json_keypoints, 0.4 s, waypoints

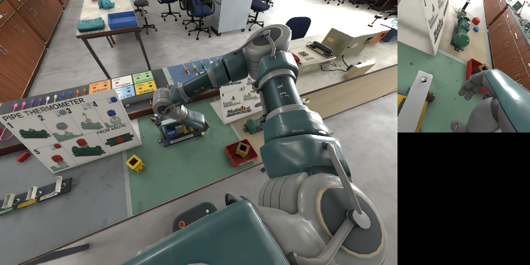R 439 -159 137, 0 0 -100, -32 -95 0, 43, tips 14 18 124, 24 76 125, 7 76 125, -10 40 66, -22 39 60. Base. Head -24 57. Camera 118 -31 649, 49 -22 -84, -41 -91 0
{"arm": {"points": [438.7, -159.7, 257.0, 449.0, -129.6, 137.0, 428.6, -189.3, 136.9], "thumb": [14.4, 17.8, 124.0], "index": [23.8, 75.6, 125.0], "middle": [6.8, 76.1, 125.1], "ring": [-10.3, 40.1, 65.8], "little": [-21.7, 39.1, 59.6]}, "base": [0.0, 0.0, 0.000], "head": [-0.420, 1.001]}

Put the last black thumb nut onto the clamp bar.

{"arm": {"points": [445.0, -195.9, 229.5, 430.8, -168.1, 109.5, 459.6, -224.0, 109.6], "thumb": [14.6, 17.9, 124.0], "index": [23.8, 76.6, 125.0], "ring": [-10.4, 39.8, 66.2], "little": [-21.5, 39.1, 59.7]}, "base": [0.1, 0.1, 0.000]}
